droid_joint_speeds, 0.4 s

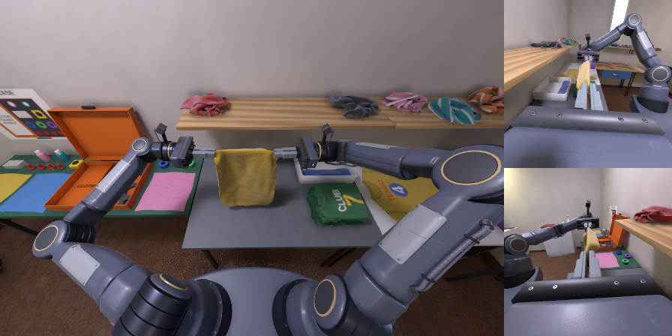R joints 25 31 20 96 58 78 -123, 473 -86 381, -1 100 -5, 100 1 0, 4. L joints 62 73 97 93 -12 63 -70, 474 137 383, 0 -100 -4, -100 0 0, 4. Torso joints 523. Base. Head 0 48. Camera 52 1 775, 67 0 -74, 0 -100 0

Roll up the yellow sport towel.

[0.00, 0.00, 0.00, 0.00, 0.00, 0.00, 0.00, 1.00, 0.00, 0.00, 0.00, 0.00, 0.00, 0.00, 0.00, 1.00, 0.000, 0.000, 0.000, 0.000, 0.00, 0.00]
